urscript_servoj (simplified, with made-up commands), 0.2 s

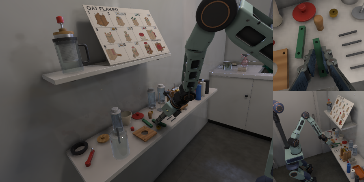R joints -40 46 -38 127 153 29 49, 578 40 28, 64 0 -77, 0 -100 1, 17. Torso joints 354. Base. Camera 108 597 480, 71 -62 -33, -68 -73 -11
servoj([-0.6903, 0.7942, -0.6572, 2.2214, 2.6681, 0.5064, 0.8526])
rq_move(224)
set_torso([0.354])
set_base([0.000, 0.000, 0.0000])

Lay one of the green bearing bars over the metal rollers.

rq_move(239)
